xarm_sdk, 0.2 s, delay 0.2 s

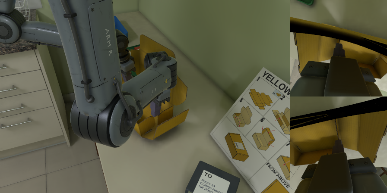R 301 -108 884, 0 1 -100, -2 -100 -1, 0. L 333 116 881, 18 0 -98, 3 -100 0, 0. Base. Camera -103 -579 1461, 47 62 -63, 79 -61 -1
right.set_servo_cartesian([301.0, -107.7, 883.7, -179.6, -0.2, -1.4])
right.set_gripper_position(0)
left.set_servo_cartesian([332.8, 116.1, 881.1, 179.9, -10.3, 1.5])
left.set_gripper_position(0)
base.move(0.0, 0.0, 0.0)

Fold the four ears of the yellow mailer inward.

right.set_servo_cartesian([308.4, -109.4, 866.8, -180.0, -0.2, -1.4])
left.set_servo_cartesian([331.2, 116.7, 877.7, 179.9, -10.0, 1.5])
base.move(-0.1, 0.1, 0.0)
